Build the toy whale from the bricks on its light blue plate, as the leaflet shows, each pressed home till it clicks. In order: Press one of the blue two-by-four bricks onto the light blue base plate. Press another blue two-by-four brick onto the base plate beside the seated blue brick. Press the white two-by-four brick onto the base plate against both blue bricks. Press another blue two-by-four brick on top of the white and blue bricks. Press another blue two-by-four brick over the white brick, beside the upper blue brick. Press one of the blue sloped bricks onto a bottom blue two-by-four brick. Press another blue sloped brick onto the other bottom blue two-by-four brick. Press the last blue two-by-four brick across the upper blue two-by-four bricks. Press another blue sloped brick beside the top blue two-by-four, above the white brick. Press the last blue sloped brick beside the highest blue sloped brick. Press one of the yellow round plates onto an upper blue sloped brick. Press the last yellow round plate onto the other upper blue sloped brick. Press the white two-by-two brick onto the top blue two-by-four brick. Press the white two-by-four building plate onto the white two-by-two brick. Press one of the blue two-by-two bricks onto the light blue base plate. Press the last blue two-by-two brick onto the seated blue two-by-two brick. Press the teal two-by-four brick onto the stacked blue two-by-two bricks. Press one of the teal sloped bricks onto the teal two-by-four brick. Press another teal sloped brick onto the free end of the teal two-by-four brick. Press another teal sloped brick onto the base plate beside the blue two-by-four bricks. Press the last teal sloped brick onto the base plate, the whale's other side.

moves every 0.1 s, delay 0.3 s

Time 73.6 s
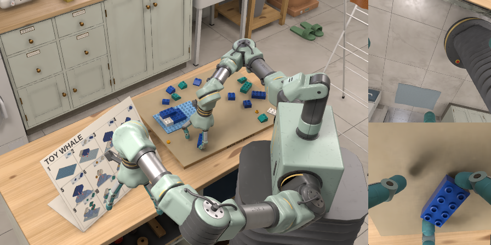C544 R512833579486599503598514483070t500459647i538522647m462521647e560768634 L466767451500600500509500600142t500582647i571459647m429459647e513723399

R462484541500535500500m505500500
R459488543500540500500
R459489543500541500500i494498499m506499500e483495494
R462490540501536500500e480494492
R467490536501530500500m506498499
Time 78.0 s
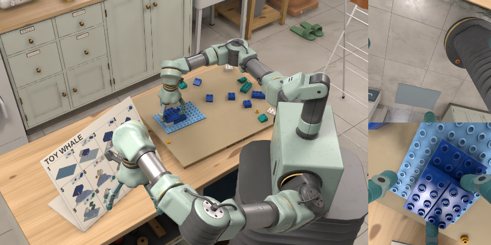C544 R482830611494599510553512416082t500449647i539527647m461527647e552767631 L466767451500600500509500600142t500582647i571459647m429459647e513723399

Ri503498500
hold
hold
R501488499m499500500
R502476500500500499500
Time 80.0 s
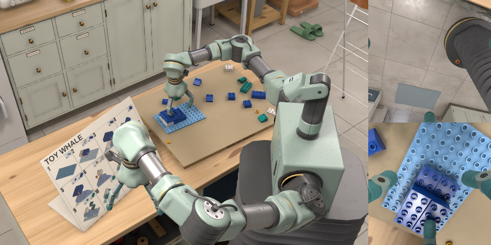C544 R491826616504599511554507416083t500449647i544526647m459524645e556764632 L467767450500600500509500600142t500582647i571459647m429459647e512723399

Rm493503504
R503509503m492504504
R503504503m491505505
R503500503m490505504
R503496502
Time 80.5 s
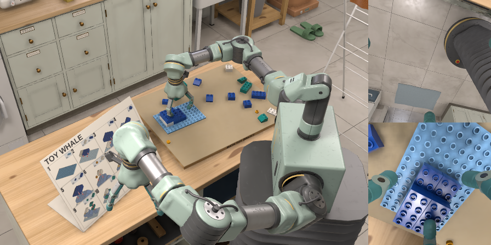C544 R491827616503600509554506416083t500449647i544526647m460524645e556765633 L467767450500600500509500600142t500582647i571459647m429459647e512723399

R502491500m490504502
R502486499
R501486498
Rm500500499
Rm505498499
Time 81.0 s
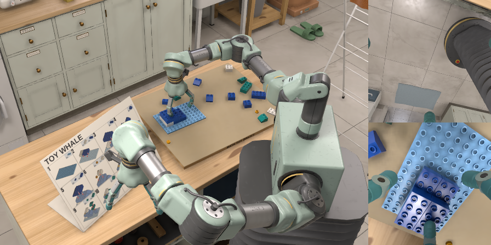C544 R491824617505599511554506416089t500449647i544526647m451528649e556763633 L466768451500600500509500600142t500582647i571459647m429459647e512723399

Rm506497498
hold
R500499500500501500500t500504500i497498500m501500499
R498497505500504501500t500512500i490494500m506497500
R495495510500507501500t500512500m511494500
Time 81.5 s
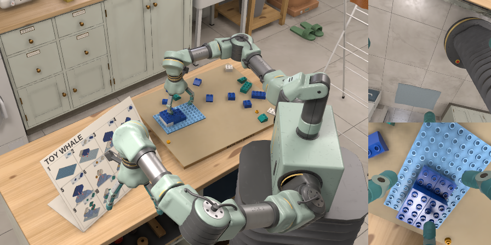C544 R491822617506599512554507416086t500449647i543525647m455525647e555762632 L466767451500600500509500600142t500582647i571459647m429459647e513723399

R492495518500512502500t500512500i490494500
R490497523499516503500t500505500i495497500m510494500
R487501529499522504500t500505500i495497500m504497500
R485505532499525505500m505497500
R484509533500527505500t500503499i496498499m503498499
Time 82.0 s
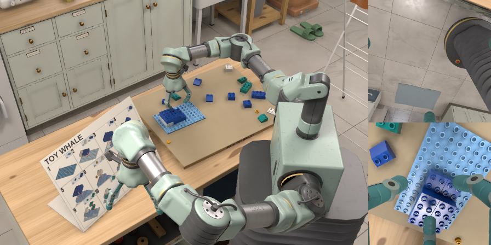C544 R488822624505599510540507409058t500464647i532519647m467519647e555762632 L466767451500600500509500600142t500582647i571459647m429459647e513723399

R485513532501527504500t500509498i489494497m511494497
R487514528501524504500t500500499i499499500m502499500
R489514523501519503500t500498501
R492513517501513503500
R494512512501508502500
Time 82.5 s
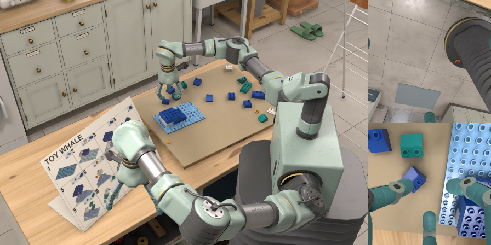C544 R481826637503600508504508400041t500471646i524514645m475514645e551765630 L466767451500600500509500600142t500582647i571459647m429459647e513723399

R497508507501504501500
R499503502
hold
hold
hold
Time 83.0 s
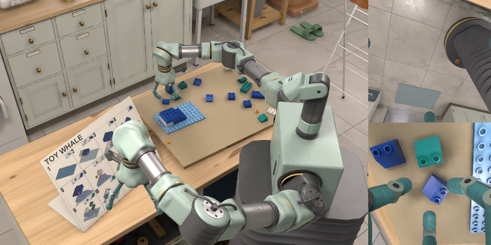C544 R478831642501600509491509401049t500467647i528516647m472516646e548768629 L466767451500600500509500600142t500582647i571459647m429459647e513723399

hold
hold
hold
R502498498
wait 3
R500504499
R500511500500500501500
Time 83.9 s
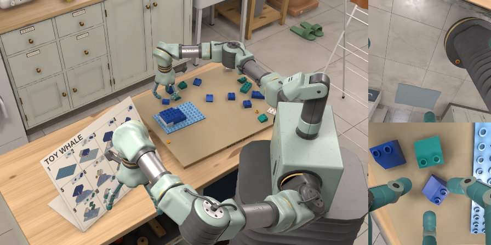C544 R479831642501600509491509401049t500467647i528516647m472516646e549768629 L466767451500600500509500600142t500582647i571459647m429459647e513723399

R500515499
R501513499
R501507499
R501502499
hold
hold
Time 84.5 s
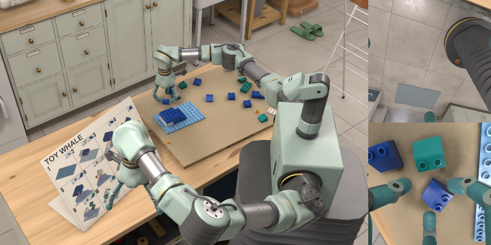C544 R478837642501600509491509401049t500467647i528516647m472516646e548771629 L466767451500600500509500600142t500582647i571459647m429459647e513723399

Rt500506500i495497500m507496500
Rm509495500
R501498499501500500500t500506500m504498500
Rt500506500i495497500m504498500
R501498498t500502499i497499499m502499499
R501498498501499500500t500504498i493497497m507496497
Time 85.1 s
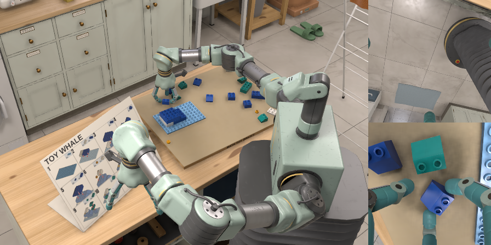C544 R478837642501600509491509401038t500473647i524514647m478513647e548771629 L466767451500600500509500600142t500582647i571459647m429459647e513723399

Rt500507497i489494495m512494495
R501498499500500500500t500508497i487493494m514493494
R501498499499500500500t500506497
R502497499i487496495
R502489497499500500500
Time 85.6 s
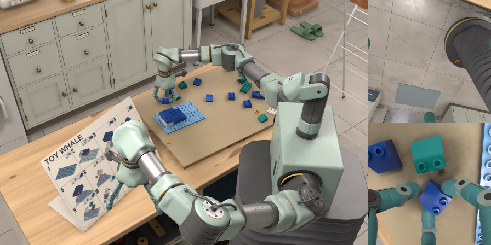C544 R478837642501599510492510401027t500482644i522509646m479508645e548771629 L466767451500600500509500600142t500582647i571459647m429459647e513723399

R504478494499503500500
R509468485499515500500
R515466476499529500500
R519472468498541501500
R521480465498546501500
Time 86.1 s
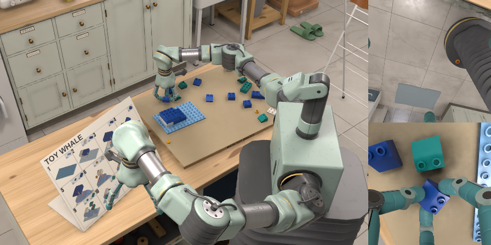C544 R479833641501600508490508401024t500485642i522508645m479506645e549769629 L466767451500600500509500600142t500582647i571459647m429459647e513723399

R522487463498547501500
R522491463498545500500
R520497467498535500500
R516501473499523500500e508503503
R510503483499511500500
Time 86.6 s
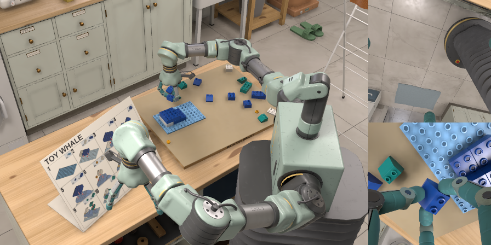C544 R488823626504600504429506430024t500485642i522508645m479506645e556767633 L466767451500600500509500600142t500582647i571459647m429459647e513723399

hold
hold
hold
hold
hold
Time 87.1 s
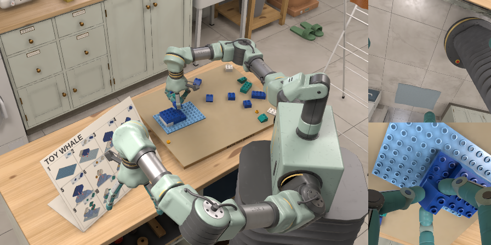C544 R492824619504600502416505446024t500485642i522508645m479506645e559768634 L466767451500600500509500600142t500582647i571459647m429459647e513723399

R502505499499499503500
R502512500498498505500
R502516500
R501515499
R500509499
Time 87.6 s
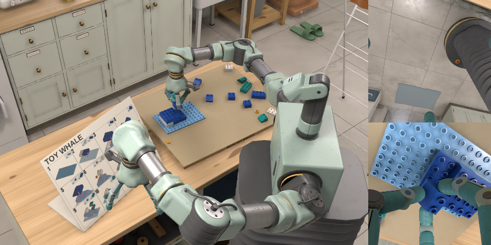C544 R492826619502600501416502445024t500485642i522508645m479506645e560769634 L466767451500600500509500600142t500582647i571459647m429459647e513723399

R500505499
R500500499
R500499498
R501499498
R502499498
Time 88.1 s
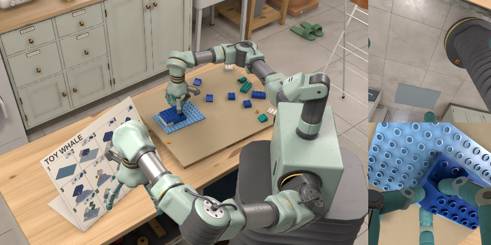C544 R492831619500600500417500445024t500485642i522508645m479506645e561771634 L466767451500600500509500600142t500582647i571459647m429459647e513723399

hold
R502500500
hold
R501500499
R501500499
hold
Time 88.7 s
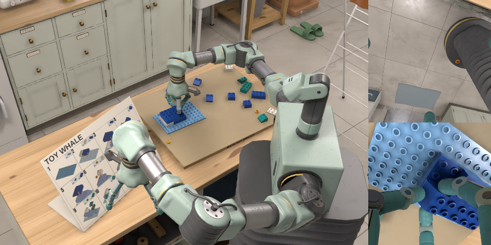C544 R492831619500600500417500445024t500485642i522508645m479506645e561771634 L466767451500600500509500600142t500582647i571459647m429459647e513723399

hold
R502500500t500498501i490498496m510498496
Rt500492503i497502499m503502499
R503499501t500485504i504506501m494507501
R504499501t500485504i507508502m491509502
R504498501t500490502i507508502m491509502
R503497500i506508501m496506501
R502495500m499503500
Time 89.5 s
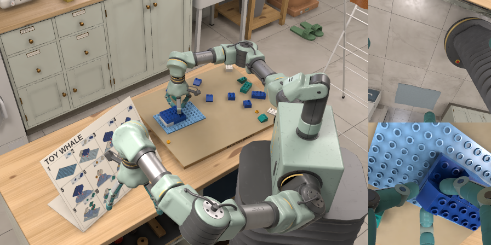C544 R492831620500600500417500445040t500472646i525512646m475511646e562771635 L466767451500600500509500600142t500582647i571459647m429459647e513723399

R501492499i503504500
R501484499501500499500
R500478498503500497500i499499500
R496477495505500494500i498498500
R493482492506500491500i498497500
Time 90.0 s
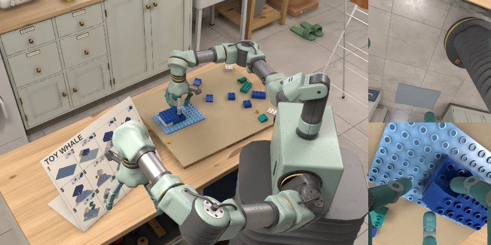C544 R493829620500600500417500445053t500467647i531519647m471517647e562771635 L466767451500600500509500600142t500582647i571459647m429459647e513723399

R493489492505500492500
Ri499499500
hold
hold
hold
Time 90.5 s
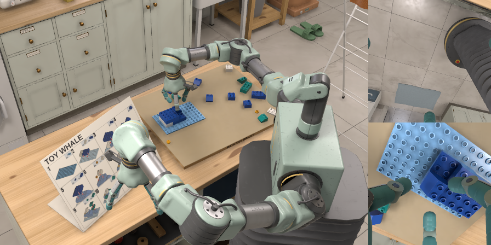C544 R491822618510599507417512445051t500467647i529517647m471517647e554767632 L466768451500600500509500600142t500582647i571459647m429459647e513723399

hold
hold
Rt500509500i493496500m507496500
R500500499t500513500i489494500m510494500
R500501499500501500500t500513500i489494500m510494500
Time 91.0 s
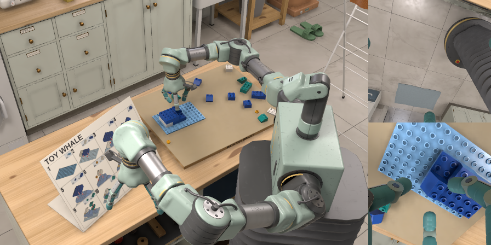C544 R491822618510599507417512445050t500467647i529517647m471517647e554767632 L466767451500600500509500600142t500582647i571459647m429459647e513723399

R501502498t500511500i489494500m511494500
R501501498t500506500i495497500m505497500
R501501498500501500500t500504500i495497500m505497500
R500501499t500504498i496498498m504498498
R500501499500501500500t500508496i490494495m509495495
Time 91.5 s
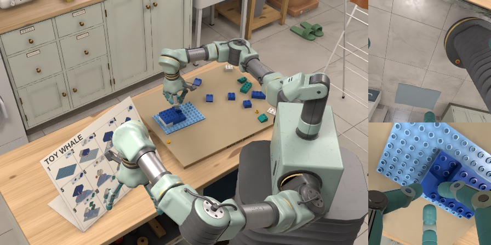C544 R491824618510599507417512446018t500485647i515509647m484509647e553767631 L466767451500600500509500600142t500582647i571459647m429459647e513723399

R500501499500501500500t500499500i499499500m502499500
R500501498t500497502
R500503498t500496502
R501503499
R501504499
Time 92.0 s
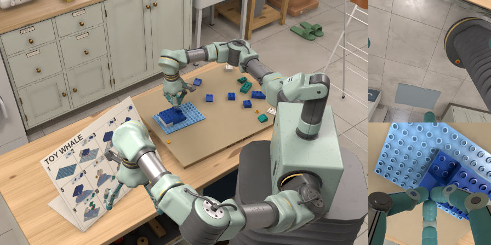C544 R490825618511599506416512447011t500486647i511506646m488507646e553768631 L466767451500600500509500600142t500582647i571459647m429459647e513723399

R502506499
R502511500
R502516500i501501501
R502519501i501502501m499501501
R503521501i502503502
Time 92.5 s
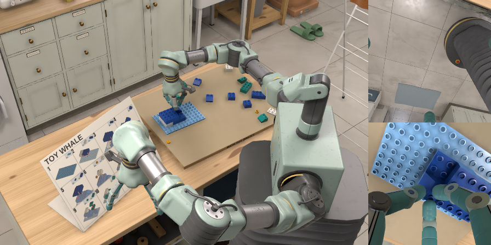C544 R490826617510599506416512447011t500486647i511506646m489506646e553769631 L466767450500600500509500600142t500582647i571459647m429459647e513723399

R503521502i503506504m497505504
R503517504i507508507m494507506
R503511504i509510508m492509507
R504504505i511512509m490511508
R503497504i512512510m489512508
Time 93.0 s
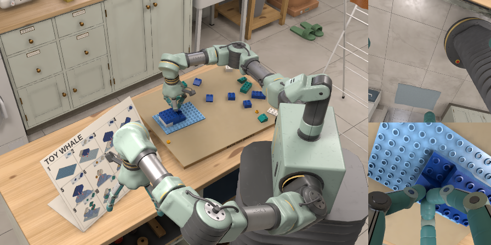C544 R490828616509599506416511447002t500486647i506501641m494501642e552770631 L467767450500600500509500600142t500582647i571459647m429459647e512723399

R502491504i514512509m487511508
R502486501i514511508m486510507
R502484500i512509505m489507505
R502486498i503501501m500498499
Ri495494497m506494496
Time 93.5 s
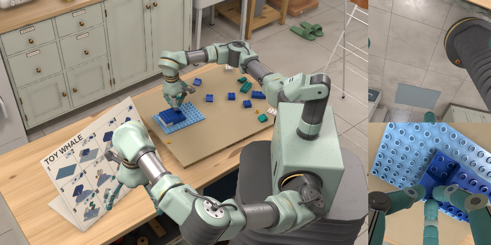C544 R490825618511599506416512447019t500486647i515511650m484512650e553768631 L466768451500600500509500600142t500582647i571459647m429459647e512723399

Ri492493496m507494496
Ri494495496
R501498500i497497498m502498499
Ri499499499
Rt500491503i508504503m492504503
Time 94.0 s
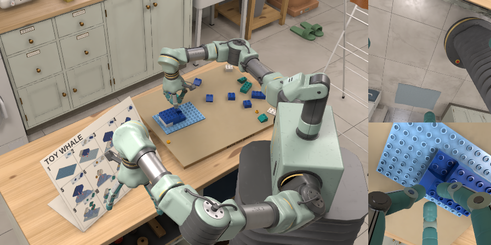C544 R490822618511599506416512447014t500486647i513508648m487508647e553767631 L466767451500600500509500600142t500582647i571459647m429459647e513723399

Rt500469506i527515506m473516506
Rt500450504i546526503m454527503
Rt500445497i548528497m451528497
Ri534520494m466520494
Rt500481494m483510494
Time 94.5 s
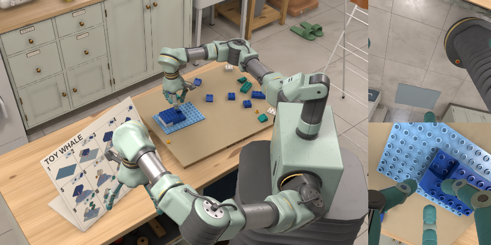C544 R490822618511599506416512447070t500456653i537521653m463521653e553767631 L466767451500600500509500600142t500582647i571459647m429459647e513723399

hold
hold
hold
R503497501500499500500t500506500i497498499m503498500
R506495503500498500500t500514500i490494499m510494500
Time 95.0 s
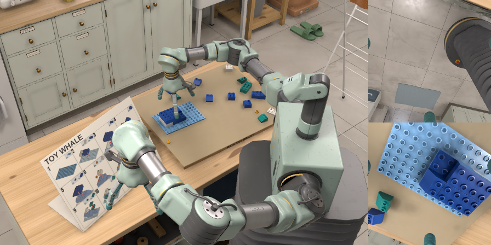C544 R490822618511599506416512447142t500418646i570541647m430541647e553767631 L466767451500600500509500600142t500582647i571459647m429459647e513723399

R508494505500497499500t500513500m510494500
R508494505499497499500t500509500i491495499m509494499
R509494506499495499500t500506500i490494500m509494500
R510494507499494499500t500504500i489494500m510494500
R513496510499492498500t500505500i489494500m511494500
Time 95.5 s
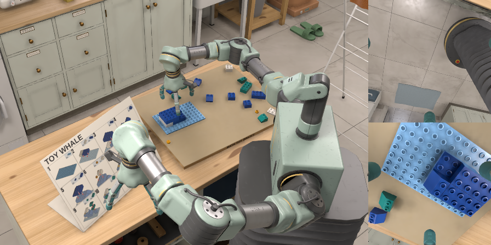C544 R493821620511599506418513444118t500433647i558534646m442533647e555766632 L466767451500600500509500600142t500582647i571459647m429459647e513723399

R516497512499491497500t500506500i489494500m510494500
R518499514499490497500t500508500i489494500m510494500
R518499514499489497500t500508500i489494497m511494498
R518499514499488497500t500509500i490494493m511494494
R519499515499486496500t500509500i489493488m510494490
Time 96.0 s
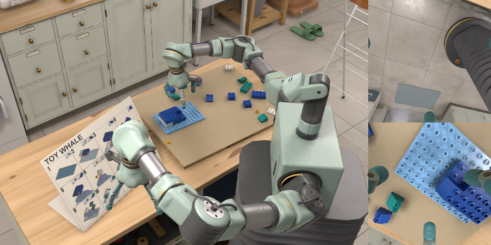C544 R498820624514599506425514435090t500441647i543525647m456525647e559764634 L466767451500600500509500600142t500582647i571459647m429459647e513723399

R520499516499485495500t500509500i491494489m510494488
R520499516499484495500t500512494i496498494m504498494
R520499516499485495500t500512490i498499497m503498496
R521500516499484495500t500512488m502499498
R521500516499484495500t500509496i496498498m504498497
